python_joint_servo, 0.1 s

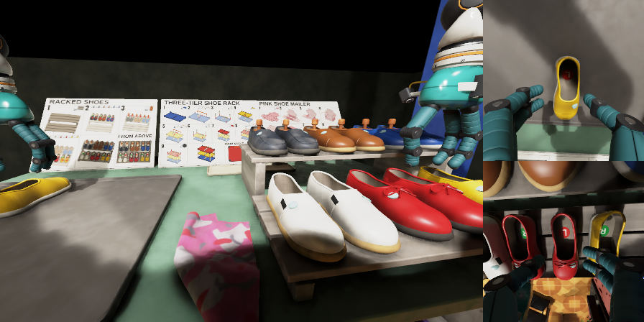R joints 119 90 -96 104 -75 78 -62, 492 -341 125, -2 4 -100, 15 -99 -4, 58, tips 0 -38 145, 12 37 146, -12 38 146. L joints 93 87 -71 76 -81 84 110, 548 479 97, 0 -1 -100, -15 99 -1, 60, tips 0 39 145, 12 -38 146, -12 -38 147. Torso joints 389. Base. Head 0 15. Camera 190 0 202, 97 0 -26, 0 -100 0
right.servo_j([2.072, 1.573, -1.671, 1.820, -1.304, 1.357, -1.081])
right.gripper.move(0.058)
right.move_thumb(0.000, -0.038, 0.145)
right.move_index(0.012, 0.037, 0.146)
right.move_middle(-0.012, 0.038, 0.146)
left.servo_j([1.627, 1.522, -1.235, 1.333, -1.415, 1.461, 1.919])
left.gripper.move(0.060)
left.move_thumb(0.000, 0.039, 0.145)
left.move_index(0.012, -0.038, 0.146)
left.move_middle(-0.012, -0.038, 0.147)
torso.move(0.389)
base.move(0.000, 0.000, 0.000)
head.move(-0.001, 0.263)

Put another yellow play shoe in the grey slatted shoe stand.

right.move_middle(-0.012, 0.037, 0.146)
left.servo_j([1.621, 1.520, -1.238, 1.319, -1.422, 1.454, 1.939])
